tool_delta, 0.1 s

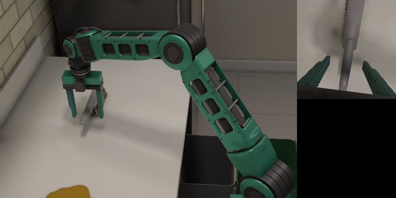R -272 1030 1386, 0 100 0, 99 0 -13, 87. Camera 1083, -3 58 82, 100 6 0

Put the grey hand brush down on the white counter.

R499502463500500500519
